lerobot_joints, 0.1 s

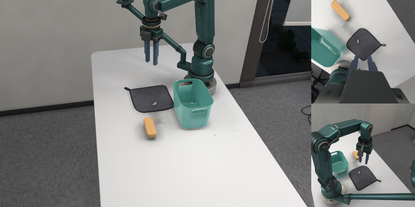R joints 27 1 98 0 81 -22, 180 -138 1120, -1 -1 -100, -8 -100 1, 27. Camera 1017 433 1709, -65 -43 -62, -55 83 0
{"j1.pos": 26.7, "j2.pos": 1.2, "j3.pos": 97.8, "j4.pos": -0.4, "j5.pos": 81.1, "j6.pos": -22.0, "grip.pos": 34}

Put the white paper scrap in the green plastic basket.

{"j1.pos": 20.5, "j2.pos": 4.7, "j3.pos": 113.0, "j4.pos": 0.0, "j5.pos": 62.2, "j6.pos": -12.8, "grip.pos": 34}
